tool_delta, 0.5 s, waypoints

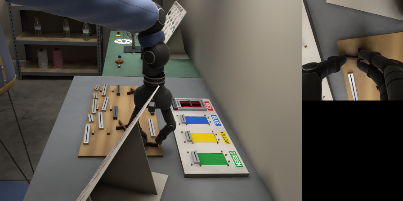R 22 518 816, -1 100 0, -99 -1 12, 26, tips 0 -25 176, 15 24 178, -15 24 178. Base. Camera 561, 2 43 90, 100 -4 0

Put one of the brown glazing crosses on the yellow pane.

R500500503500500500478t500513496i500489497m500489497 B500500500
